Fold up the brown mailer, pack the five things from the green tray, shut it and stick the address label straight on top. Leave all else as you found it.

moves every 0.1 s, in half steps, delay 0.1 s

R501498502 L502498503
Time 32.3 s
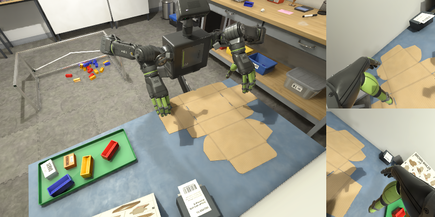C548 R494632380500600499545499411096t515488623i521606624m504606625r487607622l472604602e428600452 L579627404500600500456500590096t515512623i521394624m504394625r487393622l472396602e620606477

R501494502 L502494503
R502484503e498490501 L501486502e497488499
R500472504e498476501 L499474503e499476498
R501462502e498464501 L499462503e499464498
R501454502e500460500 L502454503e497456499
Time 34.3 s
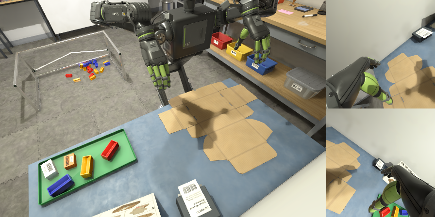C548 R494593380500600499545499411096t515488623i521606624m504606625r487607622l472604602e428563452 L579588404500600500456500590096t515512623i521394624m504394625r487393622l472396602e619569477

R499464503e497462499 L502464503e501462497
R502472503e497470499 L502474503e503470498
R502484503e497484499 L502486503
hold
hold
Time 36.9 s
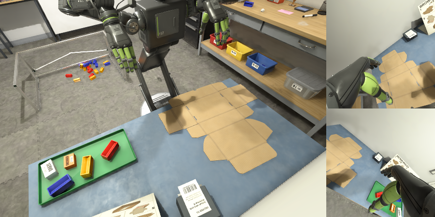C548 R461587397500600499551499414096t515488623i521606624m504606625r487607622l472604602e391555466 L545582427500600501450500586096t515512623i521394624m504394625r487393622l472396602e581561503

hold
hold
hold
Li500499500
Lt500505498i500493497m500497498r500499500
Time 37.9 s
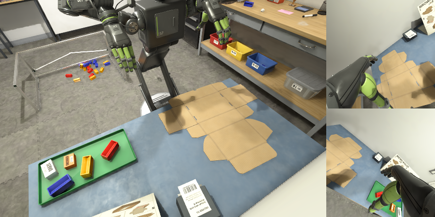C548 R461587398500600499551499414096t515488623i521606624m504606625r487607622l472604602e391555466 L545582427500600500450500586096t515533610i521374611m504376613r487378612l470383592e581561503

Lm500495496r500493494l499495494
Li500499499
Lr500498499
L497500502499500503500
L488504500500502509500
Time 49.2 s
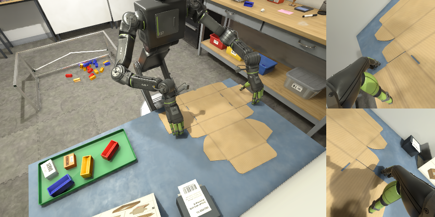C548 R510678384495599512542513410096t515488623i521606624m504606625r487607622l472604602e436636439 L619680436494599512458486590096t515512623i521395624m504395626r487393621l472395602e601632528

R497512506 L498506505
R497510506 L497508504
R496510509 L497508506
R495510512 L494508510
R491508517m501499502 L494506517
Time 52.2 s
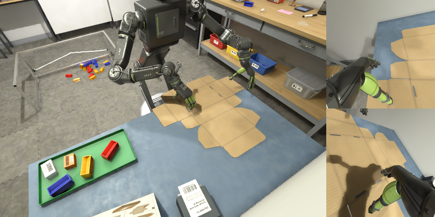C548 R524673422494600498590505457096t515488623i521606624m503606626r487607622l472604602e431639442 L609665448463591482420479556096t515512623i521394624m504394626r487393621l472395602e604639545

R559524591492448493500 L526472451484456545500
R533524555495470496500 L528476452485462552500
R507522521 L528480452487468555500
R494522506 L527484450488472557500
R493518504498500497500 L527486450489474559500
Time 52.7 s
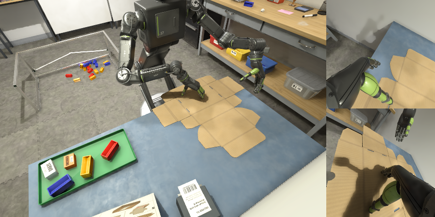C548 R537679440499600491600500492096t515488623i521606624m504606626r487607622l472604602e439644444 L615658433440564452421447529096t515512623i521394624m504394626r487393621l472395602e600639533

R491514505486500492500 L527490450489474559500
R492510507475502489500m501500500 L525506454492476555500
R490506506472502486500 L515540464493482541500
R490506506471500484500e469516522 L503558476496488525500
R490508503476500486500t502502501 L499540489
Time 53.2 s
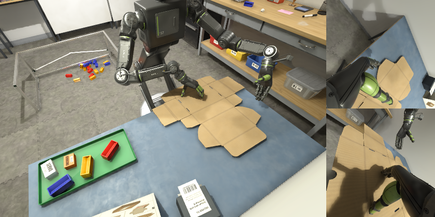C548 R537680441508597476599490493096t513486622i521606624m504606625r487607622l472604602e434648448 L622659420429524434451416522096t515512623i521394624m504394626r487393621l472395602e596631518

R491510500484500488500 L493512495501496502500
R492510498492500493500t503503501 L472502486
L451504474
R495510496 L444504469
L444502469
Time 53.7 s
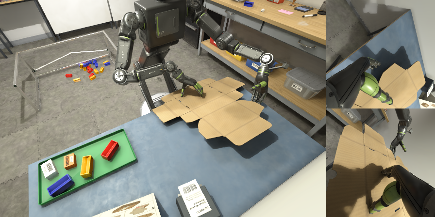C548 R536680442514592463598483495096t514487623i521606624m504606625r487607622l472604602e431650451 L617664416430520432455413521096t515512623i521394624m504394626r487393621l472395602e592632516

Rt503503501 L444500469
L444498469
R495510496500500496500 L445498471
R495510496503500498500t503504501 L448496476495502498500e486514499
R499510494512502509500t503504502 L465484494476502495500
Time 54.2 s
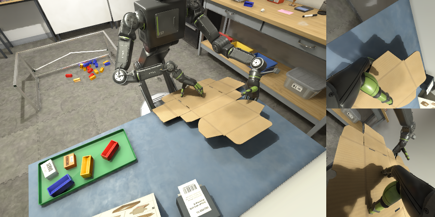C548 R536679441514592463598483495096t515486622i521606624m504606625r487607622l472604602e431650451 L602665407430521432455413520096t515512623i521394624m504394626r487393621l472395602e586637512

R503512494519504522500m500500501 L484476509470502496500
R506510494523504526500t503504501 L497482511484500504500
R506508494524504528500 L500488504500500512500
R504508495524504528500 L500494504504502507500
R503508496521504525500t498498500 L492488511499508498500
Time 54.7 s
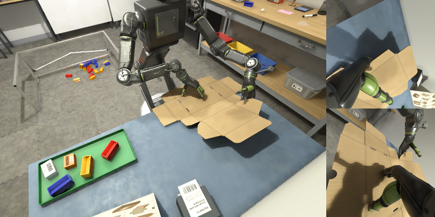C548 R537680441498598478600500491096t518491624i521606624m504606625r487607622l472604602e440646446 L598661407429510430456416532096t515512623i521394624m504394626r487393621l472395602e585643517

Rt497497500m501502501 L485474527488512486500
R496514500m501503501 L476460539478516478500
Rt499499500m501504501 L471456546475520475500
R495516503502502508500 L470460549475522475500i500502501
R495516507499508510500m502505501 L469468551474522478500i500503501
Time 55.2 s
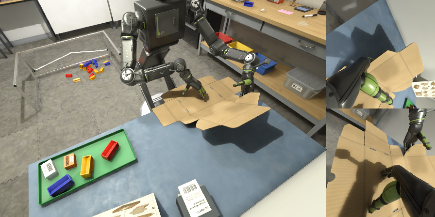C548 R538679440490599486599508490096t515488623i521606624m503604625r487607622l472604602e445644444 L593654415423512438451427547096t515512623i521392623m504393625r487393621l472395602e586648525

R495516512495512512500m502506501 L468474554474522478500
R496514514495514512500m502506501 L468480557473522476500i500504501
R498514513495514512500m502507501 L466486558471520477500
R498514513495514512500 L467494560472518479500
R496514514494514510500m503507500 L467502560472518479500
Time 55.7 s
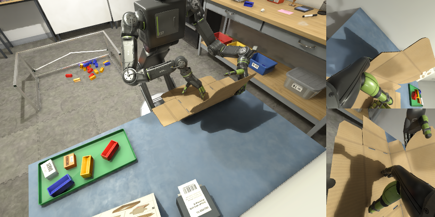C548 R538679442486597481597510480096t515488623i521606624m503605626r487607622l472604602e448646445 L586648430416516449448454572096t515513623i521397625m504394626r487393621l472395602e586656539

R496516514494514510500m503507499 L467510560472520479500i499498499
R499514514494514510500m504506499 L469516559470520480500i499497499
R499512514495514512500i501500500 L468522557469518481500i499497499
R498512513495512512500m504504499 L469530556469518481500i498497499
R498512513494512510500 L471536555469518481500r500502501
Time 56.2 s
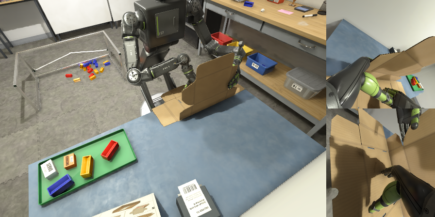C548 R539679445481595475594510466096t515488623i520606624m503609626r487607622l472604602e453648447 L578650446412521457454487588096t515512623i521395625m504393625r488392621l472395602e580663554

R497510511496512509500m503500500 L473542550469518481500
R497510506i503499501 L475550546467518482500i501500500r499504502
Ri504498501m502497500 L478548539471516484500m499502500
R494510501503500505500m501496500 L487532521486510492500r498505502
Ri505498501m500495500 Lr498505502
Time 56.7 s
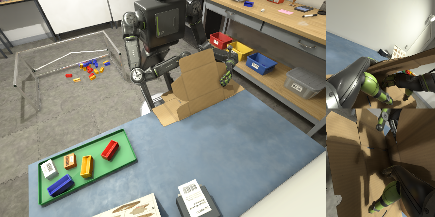C548 R539679446477593473591510459096t515488623i519607624m506611625r487607622l472604602e457649449 L572661460411525462467522592096t515513623i521394624m504394625r488391621l472395602e570668563

Ri505497501m499496501
Rm499496501 L501496490506500503500m500499500r499505501
Ri506496502m499499501 L513478465524492514500
Rm499500500 L523458442540484523500
Ri506495502m499501500 L527448433546478525500
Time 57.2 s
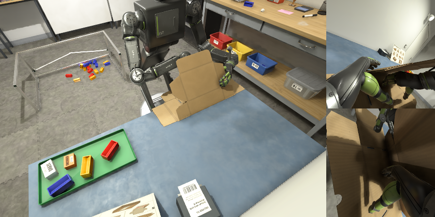C548 R539679446477593472591510459096t515488623i519608623m505606625r487607622l472604602e457649449 L573660457410524463466516593096t515513623i521394624m504394625r487396622l473395602e572667562

L528454432546478525500r499500500
Ri506495502 L534462429544478526500r500499499
Ri506495502 L536474425543476524500r501497499
Ri506494502 L539490426542474522500
L539504426541474521500
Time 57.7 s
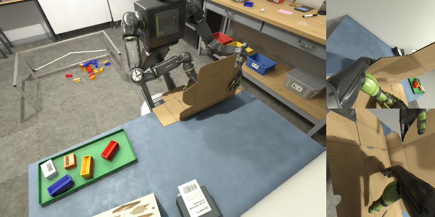C548 R539679446477593472590510459096t515488623i520607624m504606625r487607622l472604602e457649449 L582650438413520455451469581096t515512623i521394624m504393625r487395622l472395602e586658547

L540516428540476523500
L549522443535478522500
Ri506494502 L572522490520486512500
L595516532
L608514550
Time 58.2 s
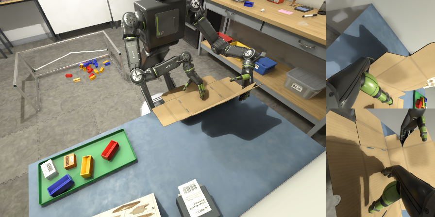C548 R539679446478593472591510459096t515488623i521607624m504606625r487607622l472604602e457649449 L596654423419520446447437556096t515512623i521394624m504393625r488394622l472395602e591648531

Ri505493502 L593512544
L550506525
L513500507
hold
Ri505493502
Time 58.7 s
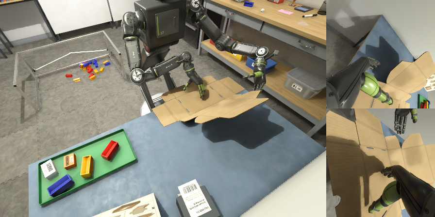C548 R539679446477593472590510458096t515488623i521606624m504606625r487607622l472604602e457649449 L614657431419520445446437556096t515512623i521394624m504393625r488394622l472395602e596644534

Ri505491503
Ri505490503
Ri505488503
Ri505487503 L496498500
Ri505487504
Ri504486504
hold
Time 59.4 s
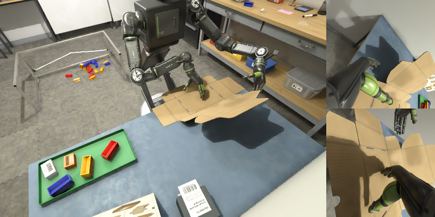C548 R539679446478593472590509458096t515488623i521605624m504606625r487607622l472604602e457649449 L614657431419520445446437556096t515512623i521394624m504393625r488394622l472395602e596644534

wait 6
R491512505 L497502504504500503500
L497520515520504512500
L494538526537508521500
L476536514533508518500
L452524492520506512500
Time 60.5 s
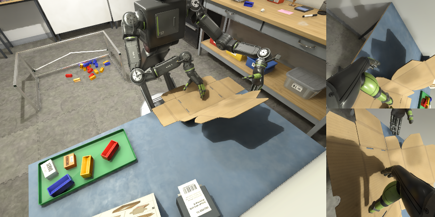C548 R539679446478593472590509458096t515488623i521604625m504606625r487607622l472604602e457649449 L613663435415521452455423546096t515512623i521394624m504393625r488394622l472395602e597641532

Ri505487503 L438512475510504506500
L438504475
L452488499497500495500
L467478527496500489500
L470474542494500485500
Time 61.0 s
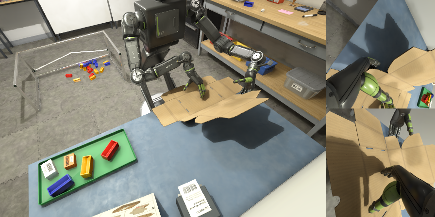C548 R539679446478594472591509459096t515488623i521604625m504606625r487607622l472604602e457649449 L599664432414522454457420542096t515512623i521394624m504393625r488394622l472395602e594644531

L466478542492502482500
L459482537490502478500
Ri503489503 L453484531490502478500
L447484525493500483500i499501500l500501501
Ri503489502 L446482518494496490500
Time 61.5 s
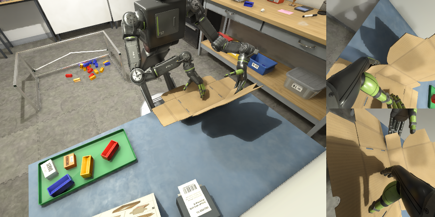C548 R539679446478593472591509459096t515488623i522602625m504606625r487607622l472604602e457649449 L590660442419535453443433548096t515512623i521393624m504393625r488393621l472395602e593651545

L443486509496494493500
Ri503490502 L442490498498492497500i500502501m500502500
L445494483500488500500
Ri503489503 L448498472504486503500i500504501
L454502466506484506500
